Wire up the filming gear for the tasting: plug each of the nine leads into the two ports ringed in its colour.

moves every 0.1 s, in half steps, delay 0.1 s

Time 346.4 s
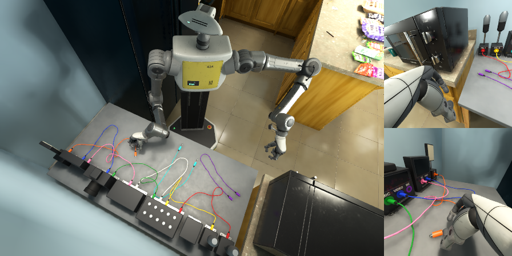C562 R418796369479586454410500543010t517532622i518570623m507547579r489544570e445779464 L629769349464593488468500595011t517468623i518430624m507453581r489457571e676691453

R506494518e506498510
Re502500500
hold
hold
hold
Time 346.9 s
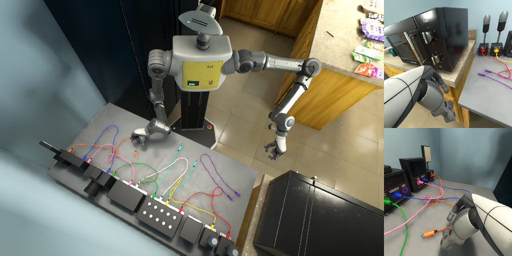C562 R419795372479586455410500543010t517532622i518570623m506547580r489544571e445779465 L628769348464593488468500595011t517468623i518430624m507453581r489457571e676691453

R498502502500498500500
R494510490500484500500
R488518479500466500500
R485522474500450498500e429474535
R485522474500442498500e411464542
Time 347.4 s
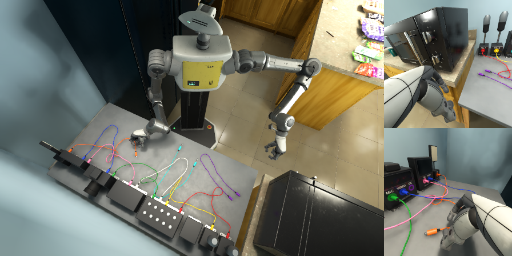C562 R419797369484587453405500531010t517532622i518570623m506547580r489544571e441777468 L629769348464593488468500595011t517468623i518430624m507453581r489457571e676691453

R485522474498442500500e410458537
R487524475498448500500e418458529
R492526482498460498500
R494526490500474498500
R497522497
